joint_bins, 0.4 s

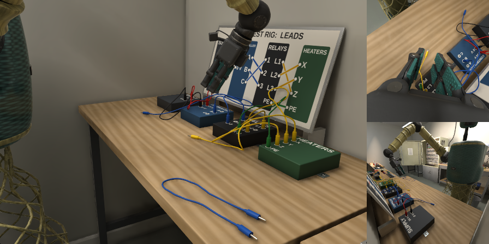R joints 141 25 4 96 0 -66 46, 704 -300 1050, -30 42 -86, 81 58 0, 28. Torso joints 651. Base. Camera 194 -1133 1230, 42 86 -30, 90 -44 0

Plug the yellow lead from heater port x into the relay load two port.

99 145 139 137 156 142 126 100 128 128 128 128
